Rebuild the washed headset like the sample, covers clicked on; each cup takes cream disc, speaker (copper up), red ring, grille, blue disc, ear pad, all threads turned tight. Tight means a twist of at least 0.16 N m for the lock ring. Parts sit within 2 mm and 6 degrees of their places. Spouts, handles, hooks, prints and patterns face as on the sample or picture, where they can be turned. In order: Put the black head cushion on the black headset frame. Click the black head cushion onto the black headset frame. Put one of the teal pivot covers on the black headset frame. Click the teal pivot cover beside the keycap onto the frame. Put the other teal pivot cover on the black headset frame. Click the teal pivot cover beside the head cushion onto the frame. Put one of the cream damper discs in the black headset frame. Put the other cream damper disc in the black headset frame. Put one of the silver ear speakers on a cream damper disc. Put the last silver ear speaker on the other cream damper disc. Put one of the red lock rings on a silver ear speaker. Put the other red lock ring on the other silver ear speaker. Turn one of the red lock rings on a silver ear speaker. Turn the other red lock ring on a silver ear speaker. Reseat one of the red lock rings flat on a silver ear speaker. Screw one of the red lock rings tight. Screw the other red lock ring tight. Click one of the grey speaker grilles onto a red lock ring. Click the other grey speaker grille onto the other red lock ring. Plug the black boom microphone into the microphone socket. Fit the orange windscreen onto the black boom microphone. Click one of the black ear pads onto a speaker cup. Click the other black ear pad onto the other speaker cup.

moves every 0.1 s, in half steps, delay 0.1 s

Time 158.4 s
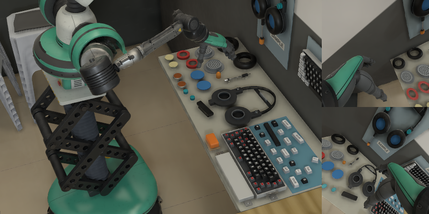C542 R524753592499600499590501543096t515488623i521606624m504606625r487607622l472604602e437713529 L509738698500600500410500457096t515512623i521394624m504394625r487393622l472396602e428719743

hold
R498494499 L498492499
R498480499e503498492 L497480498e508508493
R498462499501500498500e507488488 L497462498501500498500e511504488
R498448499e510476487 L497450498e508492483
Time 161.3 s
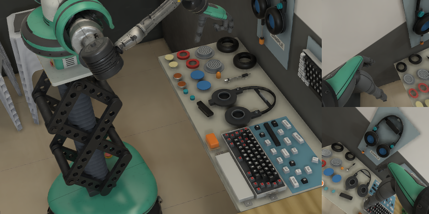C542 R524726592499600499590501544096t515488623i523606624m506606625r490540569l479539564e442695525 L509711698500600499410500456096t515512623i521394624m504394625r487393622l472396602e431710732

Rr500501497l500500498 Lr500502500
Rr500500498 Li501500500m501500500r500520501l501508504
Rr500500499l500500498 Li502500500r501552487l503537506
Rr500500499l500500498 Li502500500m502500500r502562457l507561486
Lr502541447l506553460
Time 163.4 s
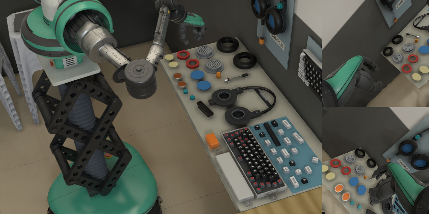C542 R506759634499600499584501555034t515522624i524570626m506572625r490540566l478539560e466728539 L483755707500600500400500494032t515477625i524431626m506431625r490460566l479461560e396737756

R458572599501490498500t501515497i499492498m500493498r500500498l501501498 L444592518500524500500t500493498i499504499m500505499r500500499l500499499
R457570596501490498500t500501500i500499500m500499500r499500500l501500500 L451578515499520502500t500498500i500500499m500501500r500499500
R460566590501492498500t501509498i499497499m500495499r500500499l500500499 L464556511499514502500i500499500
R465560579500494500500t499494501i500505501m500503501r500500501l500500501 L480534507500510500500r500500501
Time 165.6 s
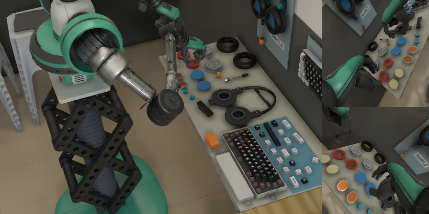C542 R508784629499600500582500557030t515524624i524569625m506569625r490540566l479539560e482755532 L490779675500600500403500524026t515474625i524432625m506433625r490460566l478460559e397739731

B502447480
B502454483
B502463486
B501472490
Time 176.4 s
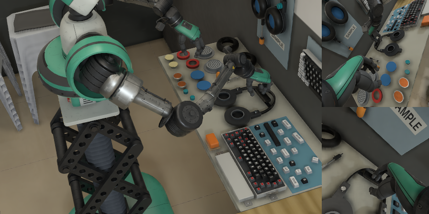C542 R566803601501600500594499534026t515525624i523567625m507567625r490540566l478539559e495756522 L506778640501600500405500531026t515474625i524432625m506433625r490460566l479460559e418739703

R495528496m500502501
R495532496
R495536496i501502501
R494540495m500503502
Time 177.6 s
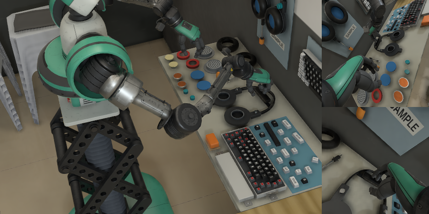C542 R567803602505600502594495534027t515526624i524569626m506567626r490540566l478539559e494757521 L506779640500600500405500531026t515474625i524432625m506433625r490460566l479460559e418739703

Rm500503501
hold
Ri500499500
R498492499500498503500i500499500
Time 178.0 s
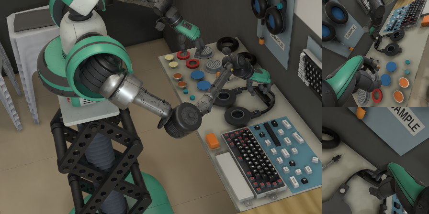C542 R566803602505600502594495534028t515526624i524569626m506568626r490540566l478539559e494757522 L506778640501600500405500531026t515474625i524432625m506433625r490460566l479460559e418739703

R496474499500496503500t500501500i500498500m500501501
R465468503499490502500m500499499
R421478508499482502500m500498499
R389490511498478503500
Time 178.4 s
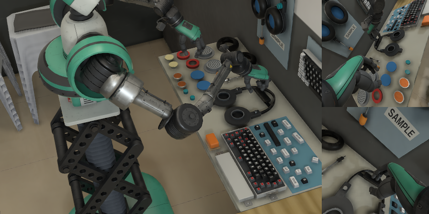C542 R562799602503600501592496539026t515526624i524567626m506569626r490540566l478539559e495756520 L506779640500600500405500531026t515474625i524432625m506433625r490460566l479460559e418739703

R378496513498478503500e479510461 L498500499
R376500514498478503500e481510465
R376502514498478503500e481512473
R376502514498476503500
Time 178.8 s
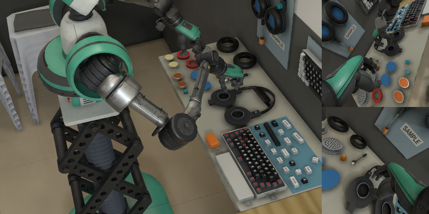C542 R537798605502600501585498553026t515526624i524567626m506568626r490540566l478539559e490759512 L506779640500600500405500531026t515474625i524432625m506433625r490460566l479460559e418739703

R376500514498476503500
R380504512498478503500
R388508513498478503500
R420524510498482503500
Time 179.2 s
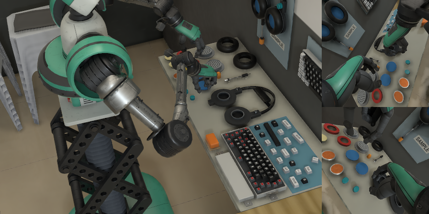C542 R512798608500600499575500566026t515526624i524567626m506568626r490540566l478539559e486762508 L506779640500600500405500531026t515474625i524432625m506433625r490460566l479460559e418739703

R456540505498486503500
R483536502498490503500
R497522500
R502508501502498501500
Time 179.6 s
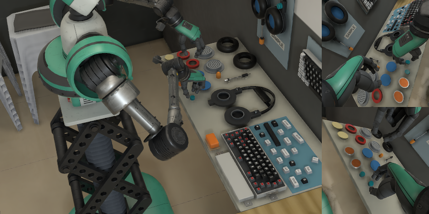C542 R503805609499600497568503573026t515526624i524567626m506568626r490540566l478539559e482765507 L506779640500600500405500531026t515474625i524432625m506433625r490460566l479460559e418739703

hold
hold
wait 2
R501502498
R501506498501500498500
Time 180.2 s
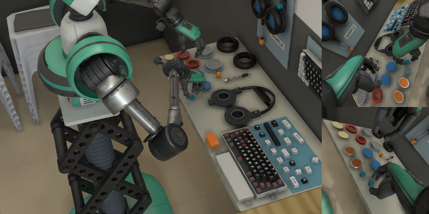C542 R503805609498600498568502573026t515526624i524567626m506568626r490540566l478539559e482765507 L506779640500600500405500531026t515474625i524432625m506433625r490460566l479460559e418739703

R498510499
R498512499501500498500
R500512500
R500510500e502496497
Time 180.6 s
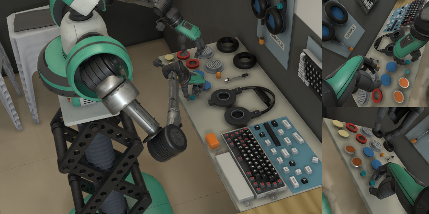C542 R503808609499600499568501573026t515526624i524567626m506568626r490540566l478539559e481765506 L506779640500600500405500531026t515474625i524432625m506433625r490460566l479460559e418739703

R500510500
R500510500
R500510500
R500500500
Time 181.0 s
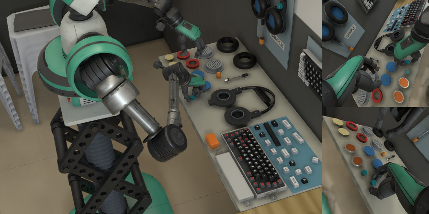C542 R503809609499600499568501573026t515526624i524567626m506568625r490540566l478539559e481765506 L506779640500600500405500531026t515474625i524432625m506433625r490460566l479460559e418739703

hold
hold
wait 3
Rt500502500i500497500m500497500
R500498500t500505500i500494500m500495500
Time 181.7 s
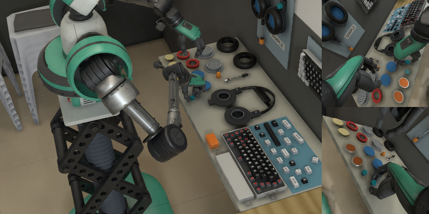C542 R503809609499600499568501573026t515526624i524567626m506568625r490540566l478539559e481765506 L506779640500600500405500531026t515474625i524432625m506433625r490460566l479460559e418739703

Rm500495500
Rt500505500i500494500m500495500
Rt500504500i500494500m500495500
Rt500502500i500494500m500494500
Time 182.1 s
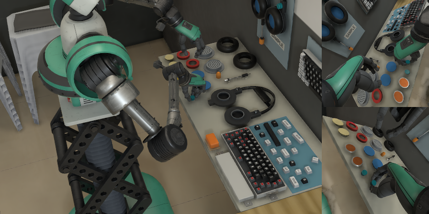C542 R503809609499600499568501573015t515531625i524560626m506562626r490540566l478539559e482765506 L506779640500600500405500531026t515474625i524432625m506433625r490460566l479460559e418739703

Rt500503499i499498499m500499499
Rt501508497i499498498m500498498r500500498l501500499
Rt501510497r500500497l501500497
Ri499496499m500496499
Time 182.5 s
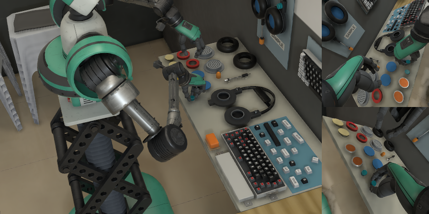C542 R503809609499600499568501573013t515531624i524559626m506560625r490540565l478539559e482765506 L506779640500600500405500531026t515474625i524432625m506433625r490460566l479460559e418739703

R500496500r500500497l501500497
R498480499502498501500t500507499i499495499r500500497
R502460497502492501500m500495498l500500498
R521444489500474500500r500500497l500500498
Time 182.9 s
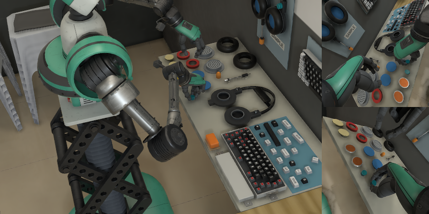C542 R503807609499600500567501574012t515532624i524559626m506560626r490540561l479539555e483763505 L506779640500600500405500531026t515474625i524432625m506433625r490460566l479460559e418739703

R545440477498456499500
R577460461500446500500m500496498r500501498l500501498
R603484447500446500500
R616496440500446500500
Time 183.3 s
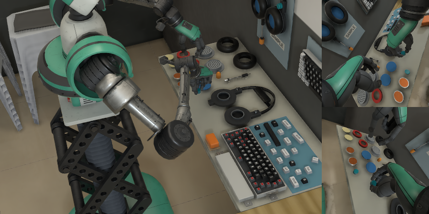C542 R512798604499600499546501589012t515532625i524558626m506560626r490540559l479540553e488755500 L506779640500600500405500531026t515474625i524432625m506433625r490460566l479460559e418739703

R619496439502446501500r500501499l500501499
R618498441502446501500
R616500443501446498500
R614500443501446498500
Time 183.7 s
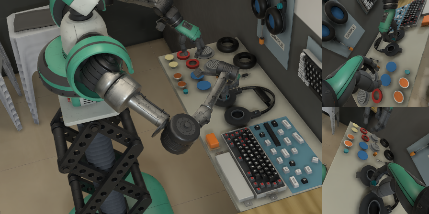C542 R539797590499600499505501600012t515532625i524558626m506560625r490542557l478541552e494745500 L506779640500600500405500531026t515474625i524432625m506433625r490460566l479460559e418739703

R607502445500446500500
R581514459500454500500
R551526473500464497500
R522526487500478497500
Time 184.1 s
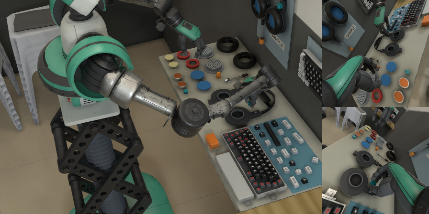C542 R558798581499600500473499596012t515532625i524558626m506560625r490542557l478541552e501743512 L506779640500600500405500531026t515474625i524432625m506433625r490460566l479460559e418739703

R506516495498488499500
R500508497
hold
hold
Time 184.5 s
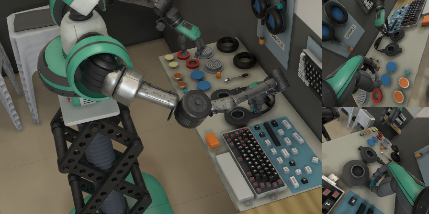C542 R560802579499600500463500593012t515532625i524558626m506560625r490542557l478541552e502742518 L506779640500600500405500531026t515474625i524432625m506433625r490460566l479460559e418739703

hold
hold
R500502500
R500506500
R500508500501502498500
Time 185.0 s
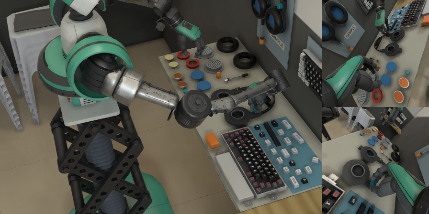C542 R561802579500600499463500593012t515532625i524558626m506560625r490542557l478541552e502743518 L506779640500600500405500531026t515474625i524432625m506433625r490460566l479460559e418739703

R500508497
R500508497
R500510500
R499510502t501508498i500497499r499501500
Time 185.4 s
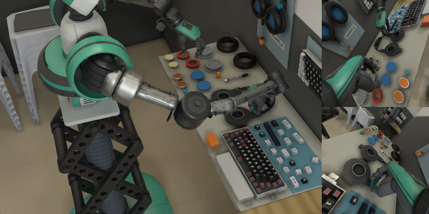C542 R561804579500600500464500593012t515532625i524558626m506560625r490542557l478541552e502743517 L506779640500600500405500531026t515474625i524432625m506433625r490460566l479460559e418739703

R500510500
R500510500
R500500500
hold
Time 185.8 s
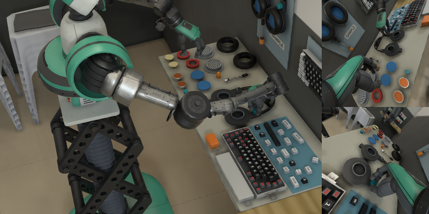C542 R561805579500600500464500593012t515532625i524558625m506560625r490542557l478541552e502744518 L506779640500600500405500531026t515474625i524432625m506433625r490460566l479460559e418739703

hold
hold
hold
hold
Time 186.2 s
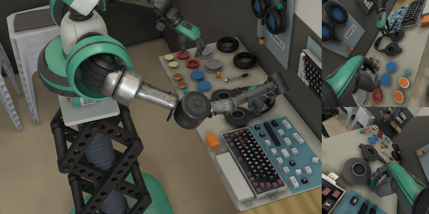C542 R561805579500600500464500593012t515532625i524558625m506560625r490542557l478541552e502744518 L506779640500600500405500531026t515474625i524432625m506433625r490460566l479460559e418739703

R498498499t501507498m500497499
Rt500503499i500499500m500499500
R501498498t500499500i500501500m500501500
Ri500501500
R500498500t500498500i500502500m500502500
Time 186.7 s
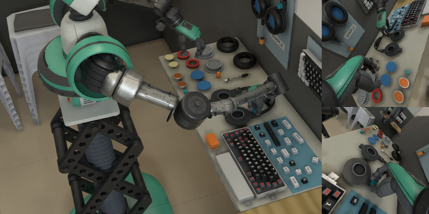C542 R561805579500600500464500593013t515531625i525559626m506561626r490542557l478541552e502744518 L506779640500600500405500531026t515474625i524432625m506433625r490460566l479460559e418739703

Rt500498500i500502500m500502500
Rt500496500i500505500m500504500
R500494500i499507500m500504500r500500503l501498502
R500484500i499505500r500500504l501497503
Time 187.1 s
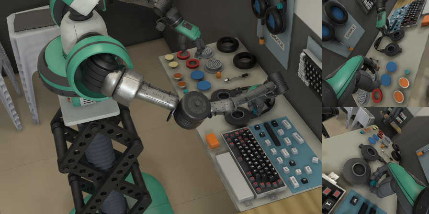C542 R561805579500600500464500593021t515528625i525563626m506564626r490542557l478541552e502744518 L506779640500600500405500531026t515474625i524432625m506433625r490460566l479460559e418739703

R497478508r500498506l500499505
R493482520r500500503l500500504
R489490527r500500502
R492498524r500500502l501500502
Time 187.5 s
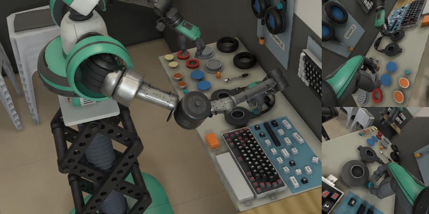C542 R560801580500600500464500593025t515527625i524567626m506566626r490541563l478539557e502743517 L506779640500600500405500531026t515474625i524432625m506433625r490460566l479460559e418739703

R495502514
Rl500500502
Rr500499501l500500501
hold
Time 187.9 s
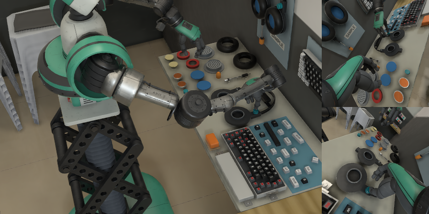C542 R559801584500600500464500593025t515526625i524567626m506566626r490541565l478539559e502743519 L506779640500600500405500531026t515474625i524432625m506433625r490460566l479460559e418739703

hold
R500502500
R498506499
R498508499
R498510499
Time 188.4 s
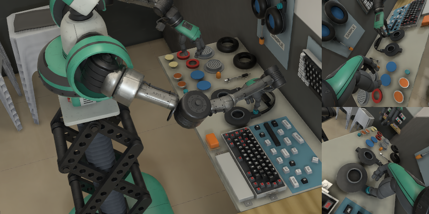C542 R559802584500600500464500593025t515526625i524567626m506566626r490540566l478539559e502744519 L506779640500600500405500531026t515474625i524432625m506433625r490460566l479460559e418739703

R498514499
R497518500t500501500
R497522498
R497526498
